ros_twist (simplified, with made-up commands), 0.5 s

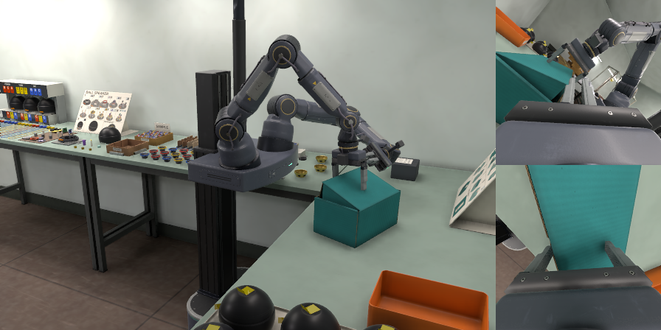R 488 -98 941, 11 -3 -99, 96 -27 12, 102. L 491 75 989, -13 -98 16, -72 20 67, 12. Base. Camera 958 -1512 1475, -51 81 -30, 85 53 -1

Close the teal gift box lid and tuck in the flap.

right_twist: {linear: {x: -0.004, y: 0.001, z: -0.005}, angular: {x: -0.02, y: -0.02, z: 0.00}}
right_gripper: {position: 0.095}
left_twist: {linear: {x: 0.000, y: 0.000, z: 0.000}, angular: {x: 0.00, y: 0.00, z: 0.00}}
left_gripper: {position: 0.012}
cmd_vel: {linear: {x: 0.000, y: 0.000}, angular: {z: 0.000}}
